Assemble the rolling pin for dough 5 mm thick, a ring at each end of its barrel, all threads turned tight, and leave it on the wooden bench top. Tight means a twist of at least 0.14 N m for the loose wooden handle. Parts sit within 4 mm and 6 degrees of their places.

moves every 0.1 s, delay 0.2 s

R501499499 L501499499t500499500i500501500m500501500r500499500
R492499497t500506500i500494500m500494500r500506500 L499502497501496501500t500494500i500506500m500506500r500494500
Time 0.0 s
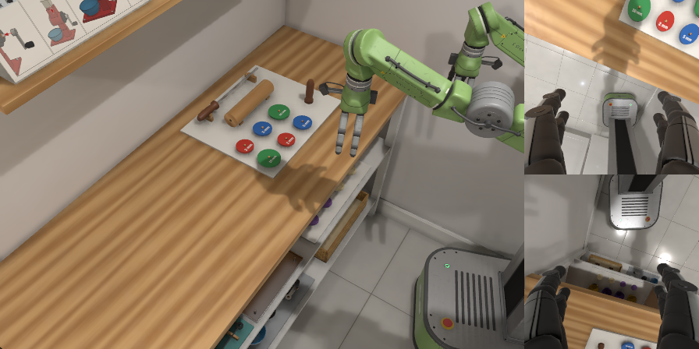C548 R647745555500600500477500403126t518426647i518574647m482574647r482426647e716710534 L556724490500600500523500597126t518574647i518426647m482426647r482574647e625683464

R479500494t500512500i500489500m500489500r500511500 L495505495501489502500t500488500i500512500m500512500r500488500
R465500490t500511500i500489500m500489500r500511500 L490510492502481502500t500488500i500512500m500512500r500488500
R454499487t500509499i500489499m500489499r500511499 L486513489503476503500t500491500i500511500m500511500r500489500
R447497485t500506500i500489500m500489500r500511500 L484515487503473503500t500494500i500511500m500511500r500489500
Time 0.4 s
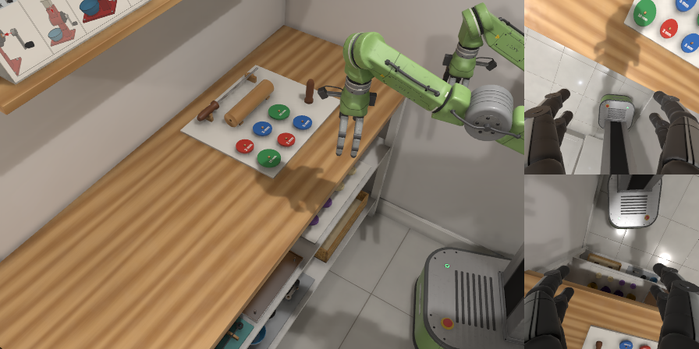C548 R639745553501600500477500403111t518437647i518564647m482564647r482436647e708710537 L553726488498600501507499600110t518563647i518437647m482437647r482563647e624686463

R444496483t500505500i500489500m500489500r500511500 L483515486503472504500t500495500i500511500m500511500r500489500
R444497483t500506500i500488500m500488500r500512500 L484514487503471504500t500495500i500511500m500511500r500489500
R443497483t500507500i500489500m500489500r500511500 L485514487503470504500t500494500i500511500m500511500r500489500
R445497484500501502500t500508500i500496500m500496500r500504500e449491498 L484514487503470505500t500492500i500511500m500511500r500489500
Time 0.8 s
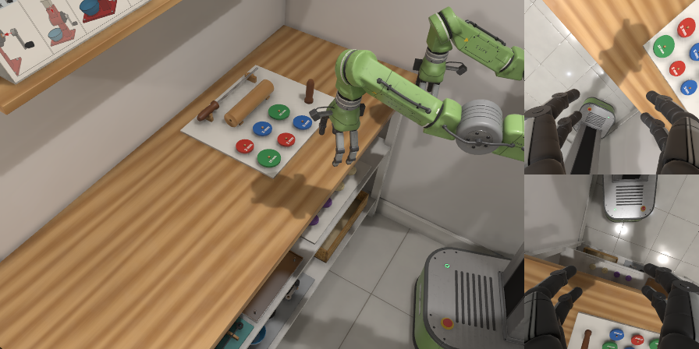C548 R614745546502600500477501403091t518444647i518551647m482551647r482449647e686709539 L545733483492600504465494594090t518556647i518449647m482449647r482551647e621695460

R447497485t500508500i500495500m500495500r500505500e453485497 L484515487503471504500t500492500i500511500m500511500r500489500e497509497
R453497486t500508500 L484515488503471504500t500491500i500512500m500512500r500488500
R461497489t500499500i500495500m500495500r500505500 L484515488503470505500t500491500i500512500m500512500r500488500
R476498493t500508500i500482498m500482498r500518498 L485515488503470504500t500491500i500506500m500506500r500494500
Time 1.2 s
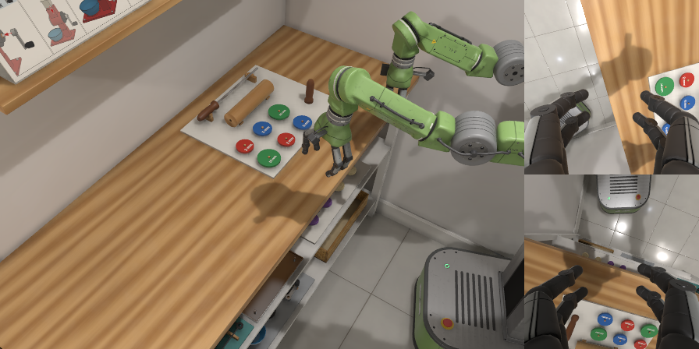C548 R591744539502600501476501403074t518454647i518544647m482544647r482456647e664704538 L537740477484599503429487569068t518546647i518462647m482462647r482538647e619699457

R491499498t500502500i500499500m500499500r500501500 L485514487503470504500t500490500i500506500m500506500r500495500
R500499500t500504500 L485514488503471505500t500488500r500496500
L486513489503472505500t500497499i500506499m500506499r500494499
L488511491503476504500t500490497i500518495m500518495r500482495
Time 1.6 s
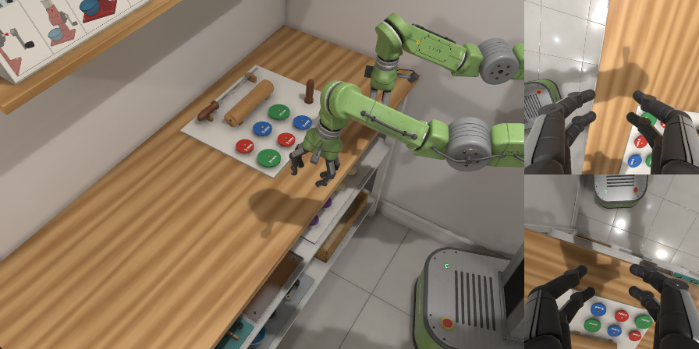C548 R584744537501600501476501403064t518458647i518538647m482538647r482462647e658703537 L529747472478598499407480530048t518534647i518470647m482470647r482530647e617703456

L490510492502480503500t500497500i500501500m500501500r500499500
L493506495501487502500t500492499i500507498m500507498r500493498
L498502498501495501500t500500501i500491502m500491502r500508502
Lr500506501
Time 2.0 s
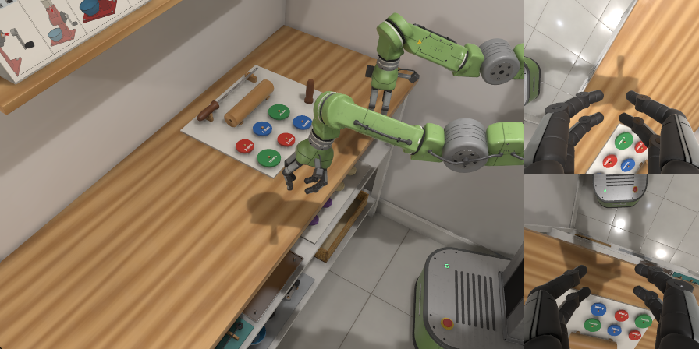C548 R584744537500600500476500403068t518458647i518541647m482541647r482459647e659703537 L524752468475597495403475501033t518527646i518478645m482478645r482522645e615702456

hold
hold
hold
hold
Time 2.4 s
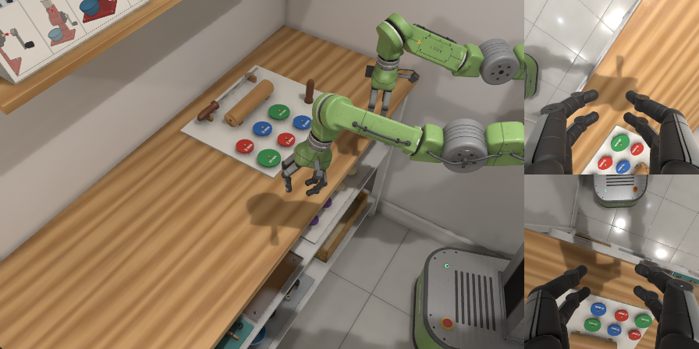C548 R584744537500600500476500403068t518458647i518541647m482541647r482459647e659703537 L524752468475597495403475500039t518527646i518472646m482472646r482527646e615703456

R502500500 L502498500
hold
hold
hold
B503501496
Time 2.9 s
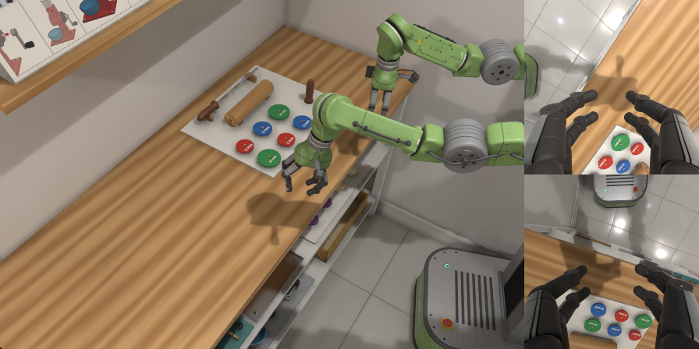C548 R584744537500600500476500403068t518458647i518541647m482541647r482459647e659703537 L524752468475597495403475500039t518527646i518472646m482472646r482528646e615703456

L502499500 B512505487
R500499501 B524510476
R497501501 B534513466
B540515460
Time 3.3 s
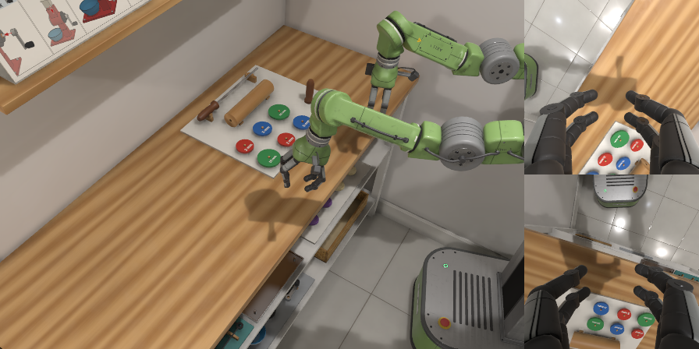C548 R583743541499600500472500404068t518458647i518541647m482541647r482459647e655703538 L520751475474597496403474503039t518527646i518472646m482472646r482528646e608702458

B541516459
B538515461
B530511468
B520507478
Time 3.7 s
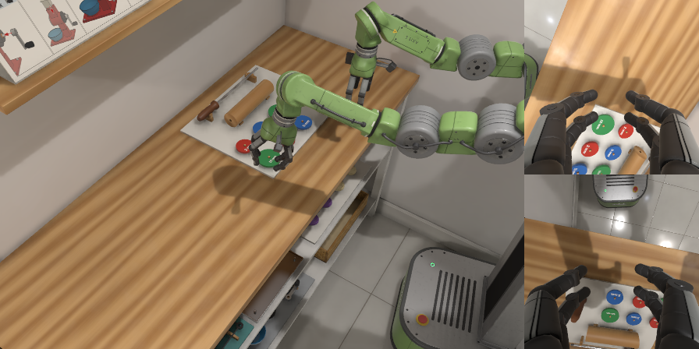C548 R569745555501600500461501408068t518458647i518541647m482541647r482459647e644703543 L498753497475597499404476515039t518527646i518472646m482472646r482528646e587702470

B509503490
B506504492
B514510483
B526518470
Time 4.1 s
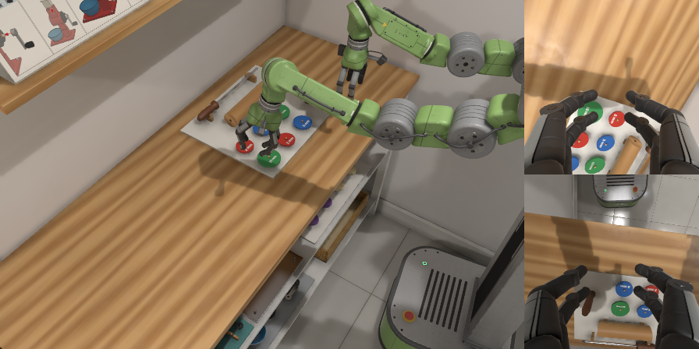C548 R568744561500600500457500410068t518458647i518541647m482541647r482459647e641703545 L495751506474597500405475520039t518527646i518472646m482472646r482528646e581703474

B535523461
B539525457
B539524458
B533521464
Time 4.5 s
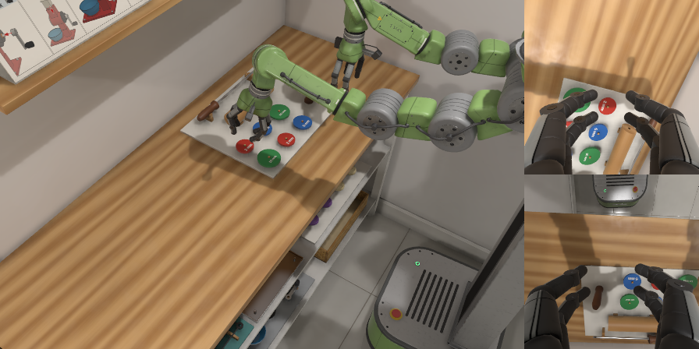C548 R560744571500600500447500415068t518458647i518541647m482541647r482459647e631703548 L482752524475597503408475530039t518527646i518472646m482472646r482528646e564702484

B523515473
B510507486
B506505491
B512512483
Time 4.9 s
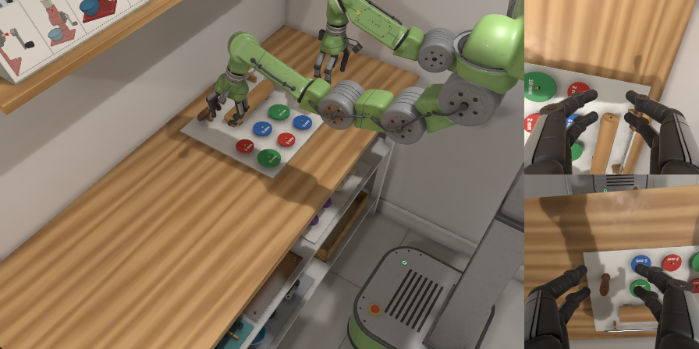C548 R554744580501600500440501420068t518458647i518541647m482541647r482459647e625703550 L472753540475597505411475538039t518527646i518472646m482472646r482528646e552703492

B524524467
B533532456
B537536452
B535534456
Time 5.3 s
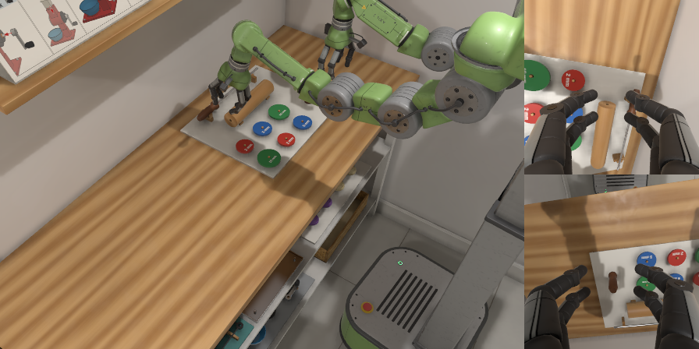C548 R555743586499600500433500426068t518458647i518541647m482541647r482459647e617703552 L469750554475596508415474545039t518527646i518472646m482472646r482528646e541702500

B528526465
B516515479
L513490499500500502500
hold
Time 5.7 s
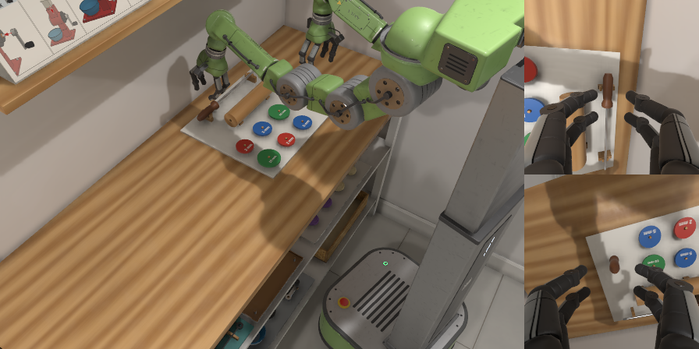C548 R545745595501600500426501433068t518458647i518541647m482541647r482459647e609703553 L456754572478597510420476554039t518527646i518472646m482472646r482528646e527703510

hold
L499501498
hold
hold
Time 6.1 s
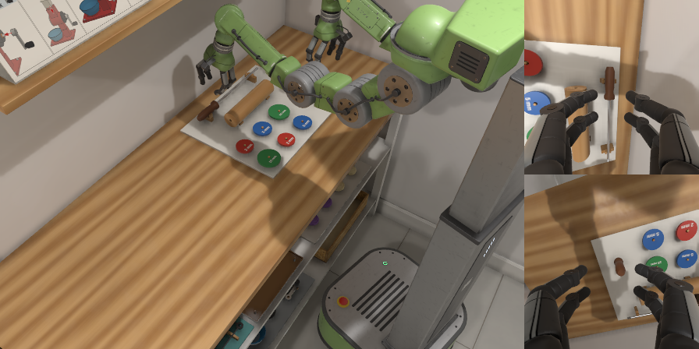C548 R550743595500600500426500433068t518458647i518541647m482541647r482459647e610703553 L461750571476596510420474554039t518527646i518472646m482472646r482528646e528703510

hold
L503497498
hold
hold
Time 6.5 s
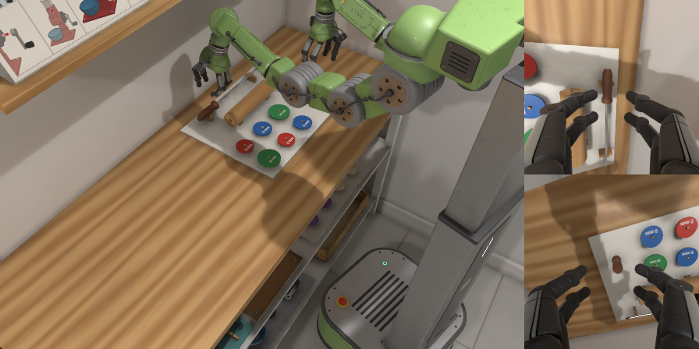C548 R547744595501600500426501433068t518458647i518541647m482541647r482459647e609703553 L458752572477597510420475554039t518527646i518472646m482472646r482528646e527703510

R502501500 L502501499
R499509500e498508502 L500509500e498506502
R499517500e498516502 L499517500e498514502
R500521500e498521501 L500521500e499519501
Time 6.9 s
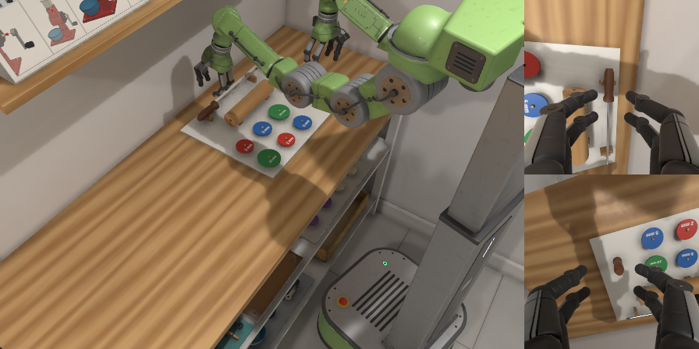C548 R548745595500600500426500433068t518458647i518541647m482541647r482459647e609705553 L459753571476597510420475554039t518527646i518472646m482472646r482528646e527704510

R501519500e499520501 L501519499e499519501
R502514499e498517501 L502514498e499516501
R502506499 L502505499e499508501
hold
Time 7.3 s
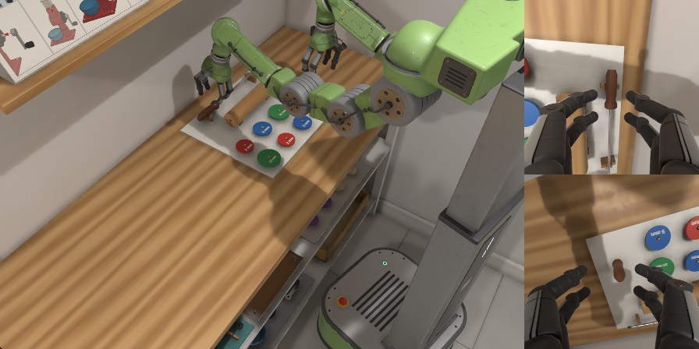C548 R548754595500600500426500433068t518458647i518541647m482541647r482459647e609713553 L459762572476597510420475554039t518527646i518472646m482472646r482528646e527713510

hold
hold
L501500499
L501500499t500499500i500502500m500502500r500498500
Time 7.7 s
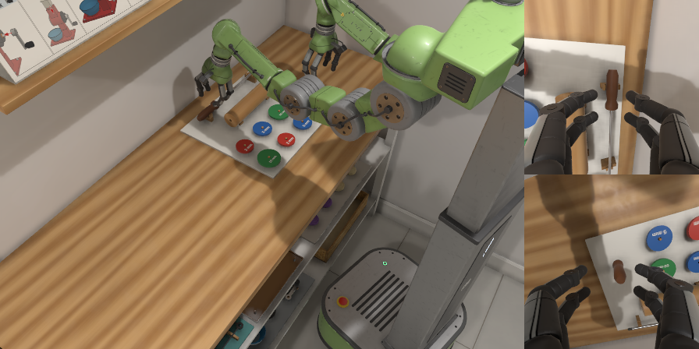C548 R548754595500600500426500433068t518458647i518541647m482541647r482459647e609714553 L459762572476597510420475554039t518527646i518472646m482472646r482528646e527713510

L499508500t500497499i500504499m500504499r500496499
L496517501t500499500i500501500m500501500r500499500
L495523501t500497500i500505499m500505499r500495499
L494525502t500493498i500511497m500511497r500489497
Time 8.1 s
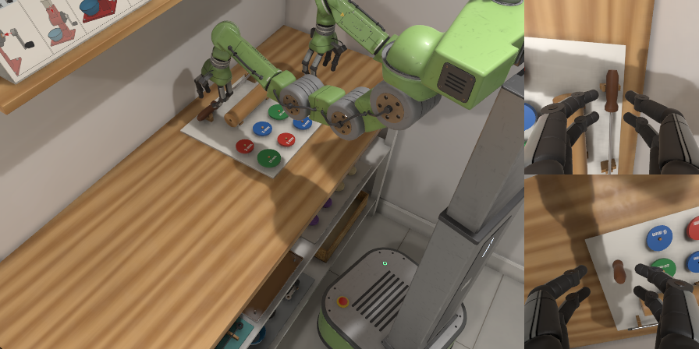C548 R548754595500600500426500433068t518458647i518541647m482541647r482459647e609714553 L458766572476597509420475554035t518525646i518474646m482474646r482525646e526713511

L495523502t500499500i500502500m500502500r500499500
L496519501t500500501i500499501m500499501r500501501
R502499499 L498514500t500499502i500500502m500500502r500500502
L499510500
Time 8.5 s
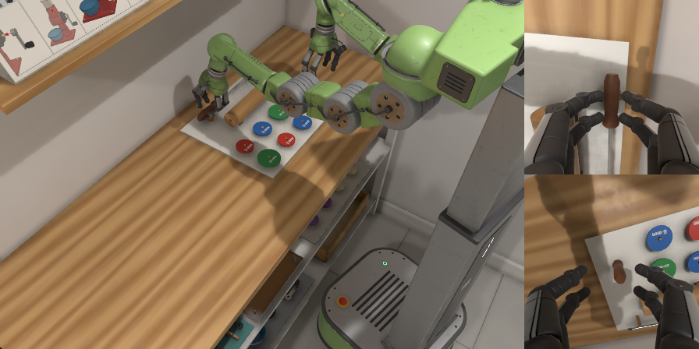C548 R548754595500600500426500433068t518458647i518541647m482541647r482459647e609714553 L455777573477597509420475554028t518523646i518479645m482479645r482521645e524712512

L500504500t500495500i500504500m500504500
Lt500495500i500499500m500504500r500496500
Lt500499500i500499500m500500501r500496500
L502499499r500495500
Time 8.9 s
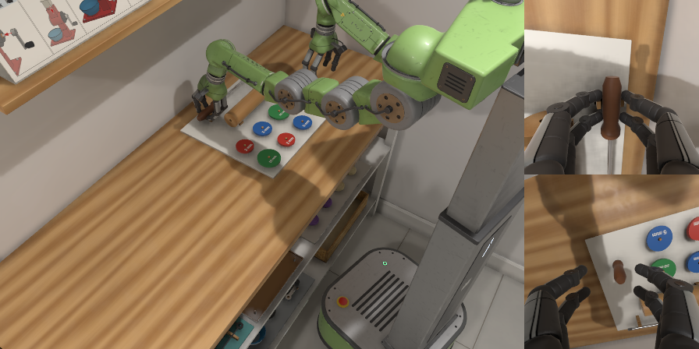C548 R548754595500600500426500433068t518458647i518541647m482541647r482459647e609714553 L454780573476597510420475554024t518520647i518479647m482480647r482519646e523711512

Lt500495498i500507498m500507497r500495498
Lt500485495i500520493m500521492r500482493
Lt500477490i500531486m500532485r500471485
Lt500476488i500533483m500534482r500468482
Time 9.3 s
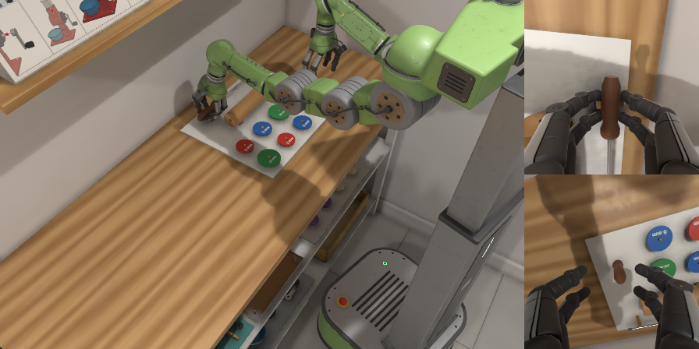C548 R548754595500600500426500433068t518458647i518541647m482541647r482459647e609714553 L454780573476597510420475554022t518518646i518480646m482481646r482517646e524711512

Lm500533483
Lt500477489r500469484
L502494499
L502489499
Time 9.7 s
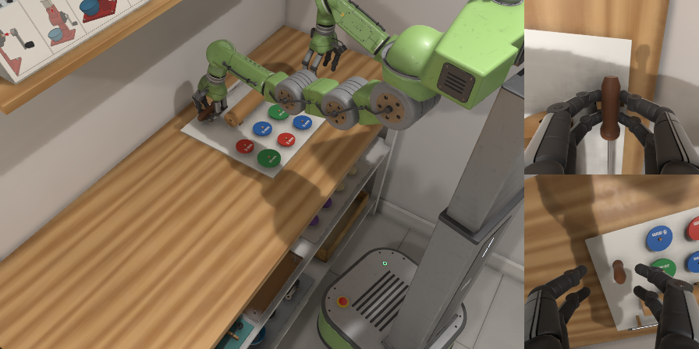C548 R548754595500600500426500433068t518458647i518541647m482541647r482459647e609714553 L454780573476597510420475554020t519516646i518480646m482481646r482515645e524711512

L503483498
L506478496
L509474494
L511474493
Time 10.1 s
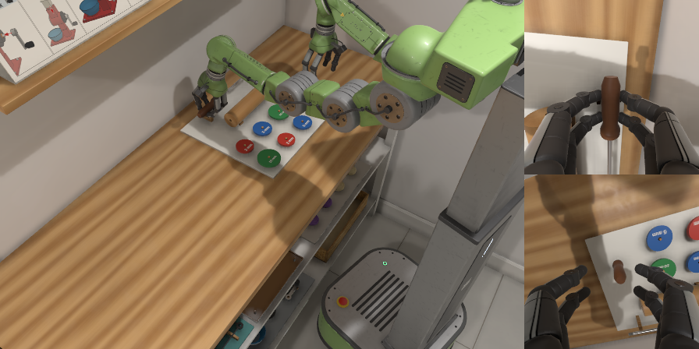C548 R548754595500600500426500433068t518458647i518541647m482541647r482459647e609714553 L455774573476597510420475554020t519516646i518480646m482481646r482515646e525712511

L510476493
L510478494
L507486496
L503494497
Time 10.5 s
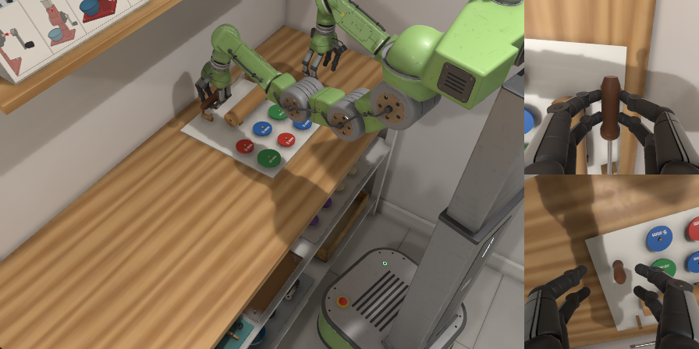C548 R548754595500600500426500433068t518458647i518541647m482541647r482459647e609714553 L459763570476597510420474554020t519516646i518480646m482481646r482515646e528715509

hold
hold
hold
hold
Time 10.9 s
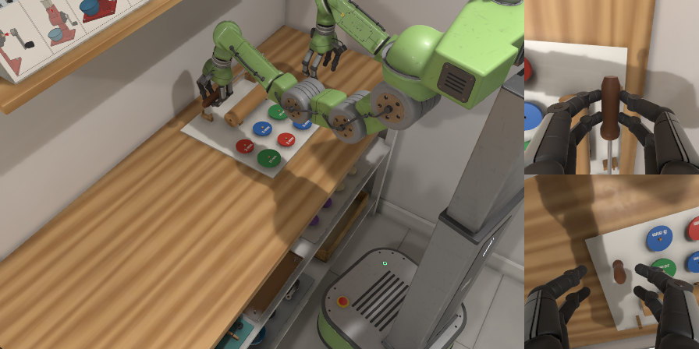C548 R548754595500600500426500433068t518458647i518541647m482541647r482459647e609714553 L460762570476597510420475554020t519516646i518480646m482481646r482515646e528715509

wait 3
B500503502
B498512508
B495526517
B492538525
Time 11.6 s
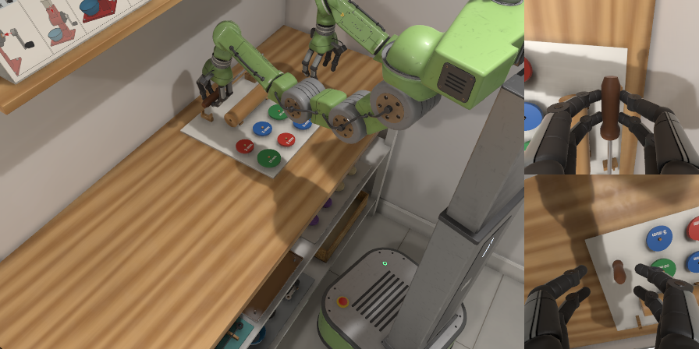C548 R547754594500600500426500433068t518458647i518541647m482541647r482459647e607714551 L459762569476597509420475554020t519516646i518480646m482481646r482515646e526715506

L495500492 B490545529
B490545529
L501498498 B492538525
B494525517
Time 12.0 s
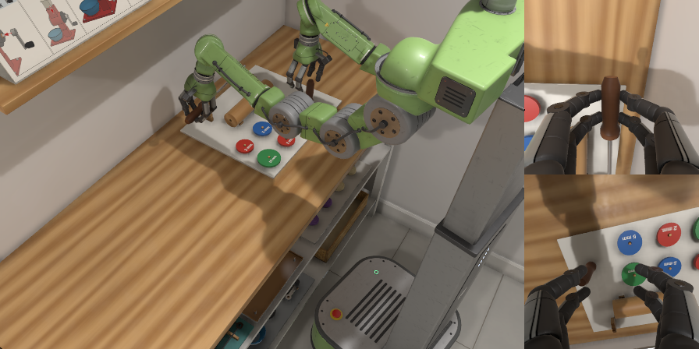C548 R528754573500600500431500427068t518458647i518541647m482541647r482459647e591714534 L442763541476597507416475547020t519516646i518480646m482481646r482515646e514715483

B497511508
B499509506
B499519512
B497533521
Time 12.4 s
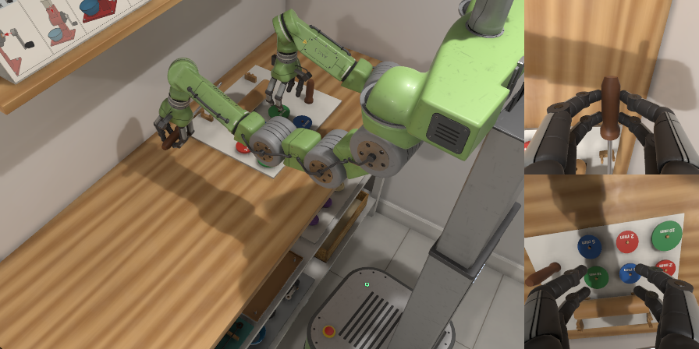C548 R518754560500600501435501424068t518458647i518541647m482541647r482459647e584714527 L433762524475597507414475544020t519516646i518480646m482481646r482515646e509715472

B496543528
B496546530
B496542527
B497531519
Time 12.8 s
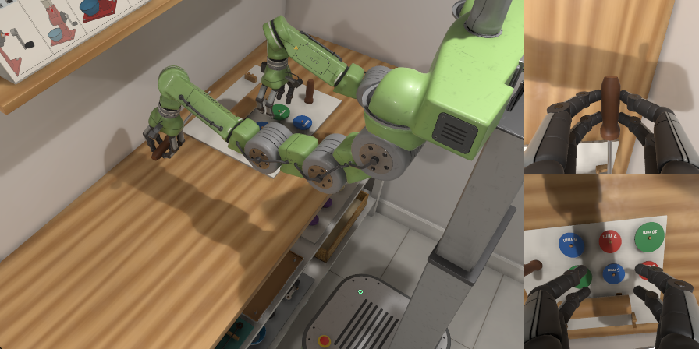C548 R503755543500600500440500420068t518458647i518541647m482541647r482459647e569714510 L421762501475597504411475538020t519516646i518480646m482482646r482515646e498715450

Li500534483r500470485 B499516510
hold
hold
hold
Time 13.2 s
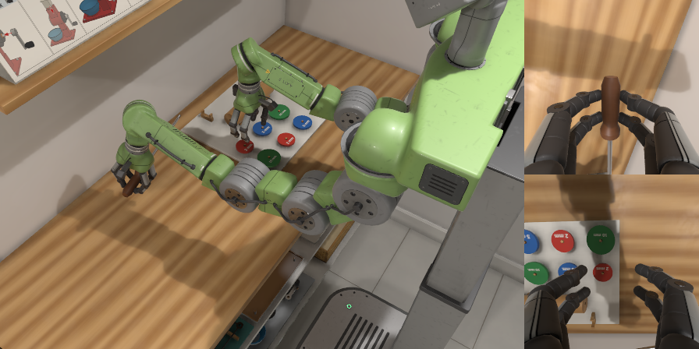C548 R491754525501600501444501417068t518458647i518541647m482541647r482459647e562714502 L412762480475597504409475533020t519516646i518480646m482482646r482516646e494715439

hold
hold
hold
hold
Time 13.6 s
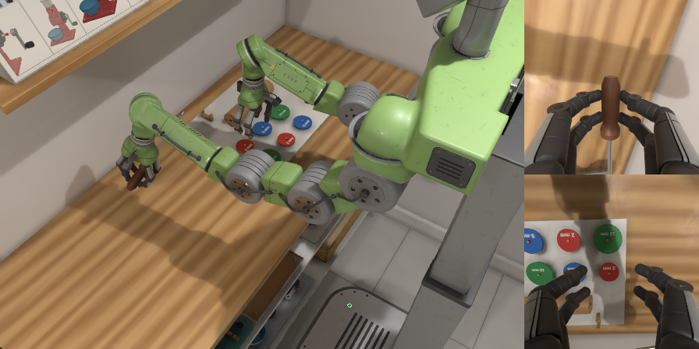C548 R493755529500600500444500417068t518458647i518541647m482541647r482459647e562714502 L413762483474597503409475533020t519516646i518480646m482482646r482516646e494715439

hold
hold
R502500502 L503498499
R503502506 L506499486500502498500
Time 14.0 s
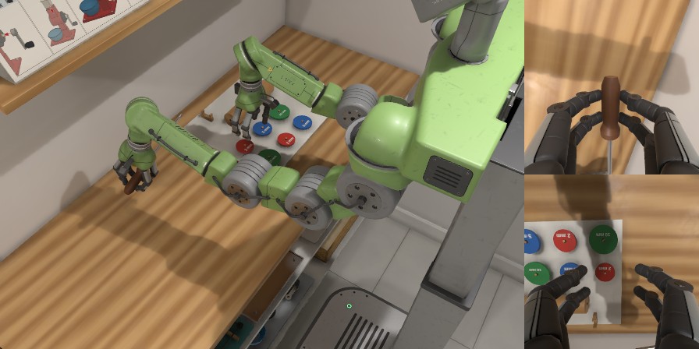C548 R492754527500600500444501417068t518458647i518541647m482541647r482459647e562714502 L412762481475597504409475533020t519516646i518480646m482482646r482516646e493715439

R505505512 L510499471500503496500
R506507517 L515500459500505495500
R508509522 L519501453500506494500
R509511526 L521503449500506492500
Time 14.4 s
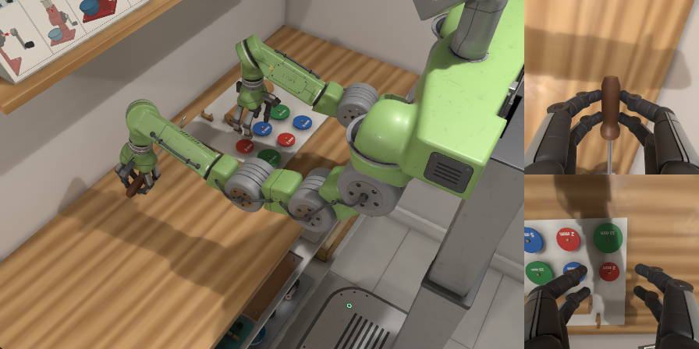C548 R493756532500600500444500417068t518458647i518541647m482541647r482459647e562715504 L415762474478597504409478536020t519516646i518480646m482482646r482516646e496719433

R509511528 L521504448499507492500
R509511528 L521506447499507492500
R509511527 L520509448499506492500
R508510526 L519511451499506492500
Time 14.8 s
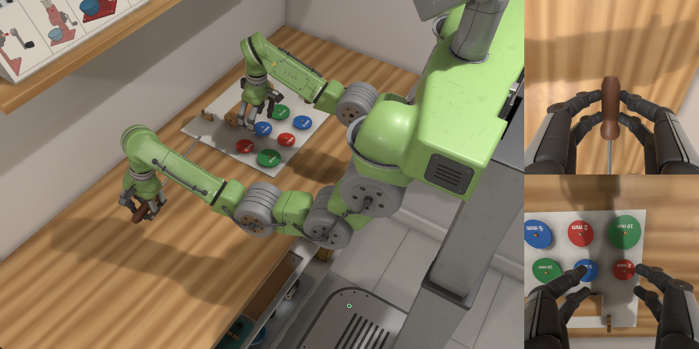C548 R496761543500600500444500417068t518458647i518541647m482541647r482459647e563717509 L424764451488599506412487546020t519516646i518480646m482482646r482516646e502725420

R508510525 L518512454498506493500
R507509521 L516512461498505494500
R506506515 L513510471499504495500
R504503509 L507505483
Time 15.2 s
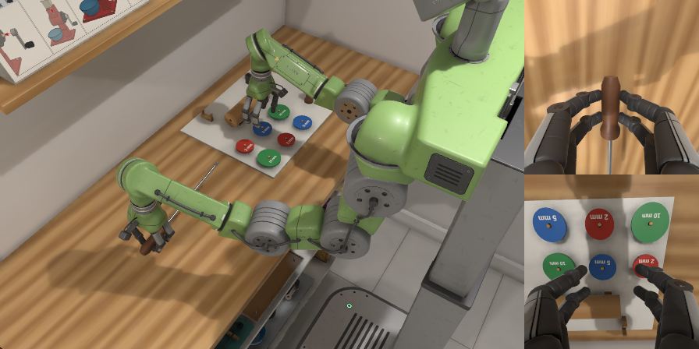C548 R499766554500600500444500417068t518458647i518541647m482541647r482459647e563719514 L432769431499600505415496553020t519516646i518480646m482482646r482516646e506727412

hold
hold
hold
hold
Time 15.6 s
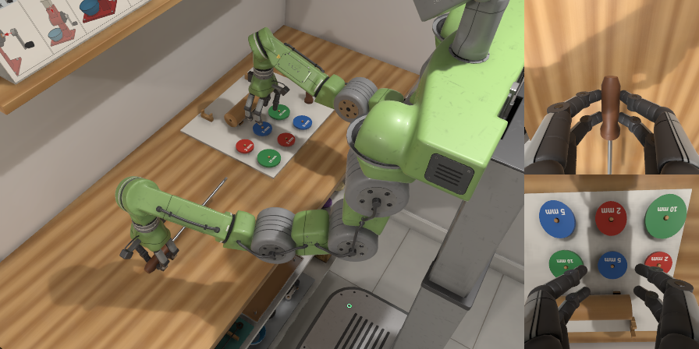C548 R500767558500600500444500417068t518458647i518541647m482541647r482459647e563719515 L434771425502600504417499556020t519516646i518480646m482482646r482516646e507727410

hold
R501499499
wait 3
R501508499t500501500i500498500m500498500r500502500
R501517499t500506499i500491499m500491499r500509499
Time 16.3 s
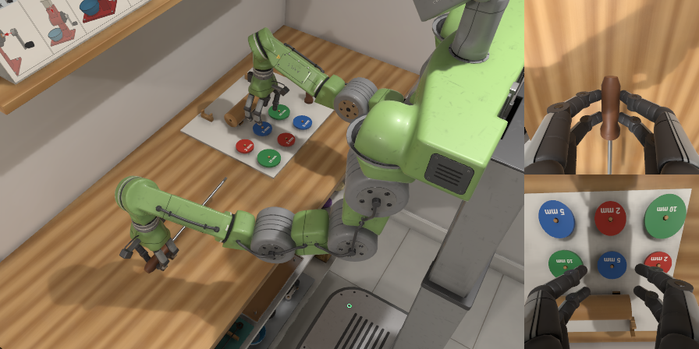C548 R500767557500600500444500417068t518458647i518541647m482541647r482459647e563719515 L434771425502600504417500556020t519516646i518480646m482482646r482516646e507727410

R501522499t500501500i500498500m500498500r500502500
R501523500t500507499i500491499m500491499r500509499
R502522500t500499500i500503500m500503500r500497500
R502518500t500502500i500498500m500498500r500502500
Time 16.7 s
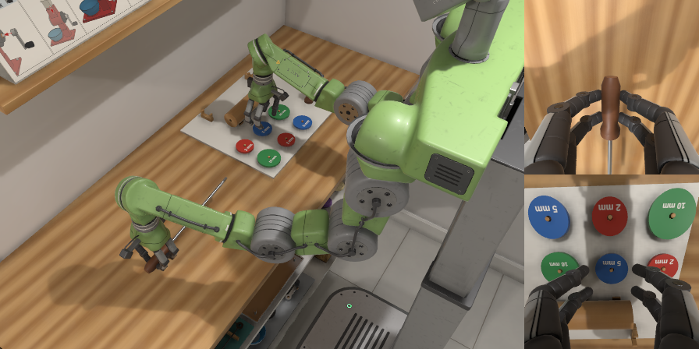C548 R500775557501600500444500417060t518461646i518537646m482537646r482463646e563723514 L434771425502600504417500556020t519516646i518480646m482482646r482516646e507727410

R502514500t500504500i500496500m500496500r500504500
R501510500i500495500m500495500r500505500
R501505499t500505500i500495500m500495500r500505500 Li501534482
R501501499500500501500i500495500m500495500r500505500
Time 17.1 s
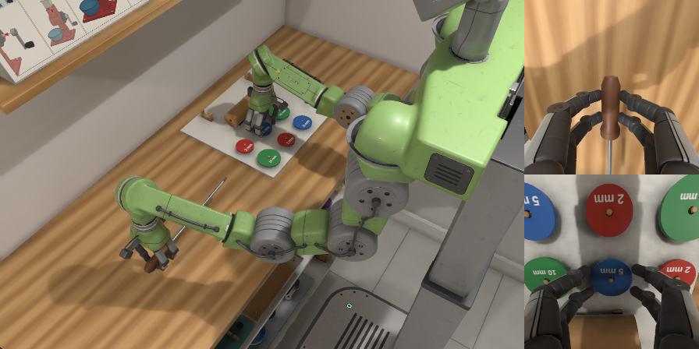C548 R500783557501600500444500417053t518465646i518534646m482534646r482466646e564726514 L434771425502600504417500555020t519516646i518480646m482482646r482516646e507727410

Rt500513498i500481496m500482496r500519496
Rt500522494i500468490m500469490r500531490
R502499500t500525492i500465487m500466487r500535487
R502493500
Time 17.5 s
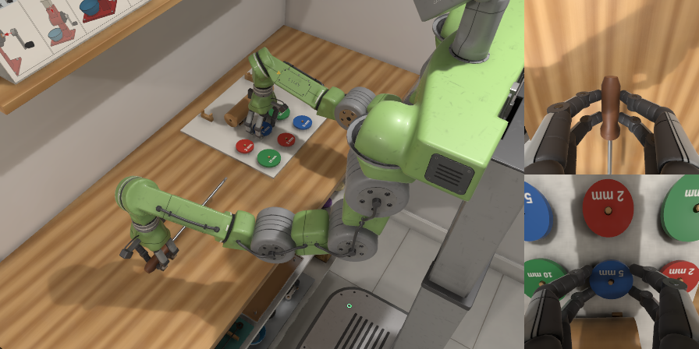C548 R500784557500600500444500417049t519467647i518532646m482531646r482468646e564726514 L434771425502600504417500556020t519516646i518480646m482482646r482516646e507727410

R501485500
R501477500t499523493
R501474500501499500500
R496476501506492500500
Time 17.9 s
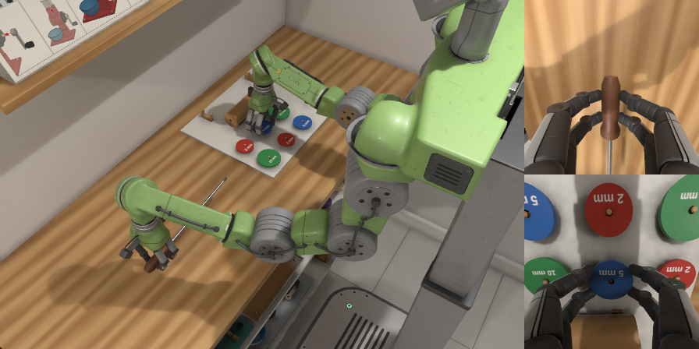C548 R500779557500600500444500417047t519468646i518531646m482530646r482469646e564725514 L434772425502600504417500556020t519516646i518480646m482482646r482516646e507727410

R490482501512484500500
R484486502517477500500
R480488502521472499500
R477486502524470499500e499504481
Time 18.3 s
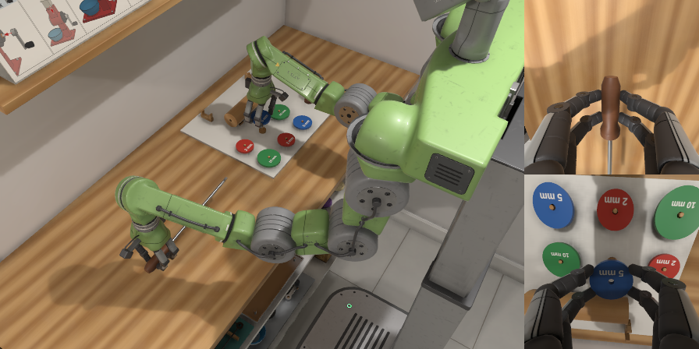C548 R497770558498599513459511410047t519468646i518531646m482530646r482469646e563723510 L434771425502600504417500555020t519516646i518480646m482482646r482516646e507727410

R477484501525470499500e502506481
R477483501525470498500e505509482
R477483501526471497500e506509484 L502499500
R477483501526471497500
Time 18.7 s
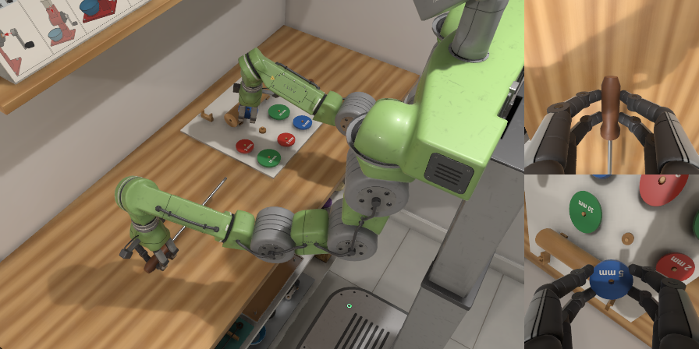C548 R486764560488589544502544410047t519468646i518531646m482530646r482469646e564726502 L434772425502600504417500556020t519516646i518480646m482482646r482516646e507727410

R478485501527472496500
R479489500527473496500
R481491499527473495500
R482493498528473495500
